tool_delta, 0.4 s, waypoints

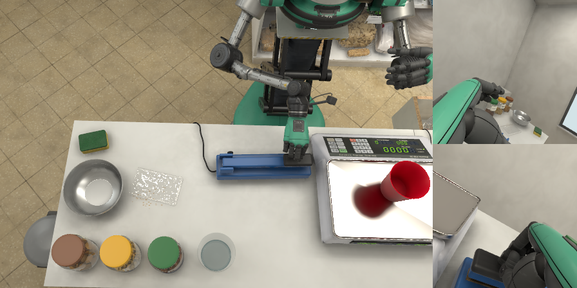R 290 1129 418, 6 90 -44, -12 -43 -89, 0, tips 21 44 80, 17 51 126, 6 43 75, -10 40 66, -22 39 60. L 472 805 566, -92 33 22, 35 40 85, 96, tips 15 12 123, 21 -106 124, 4 -106 125, -13 -107 122, -28 -104 102. Camera 1236, 2 93 38, 100 -2 0

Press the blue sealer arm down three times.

R487534441502500500500t501500500i501495498m500500500r500500501l500500500 L496497499500500500500
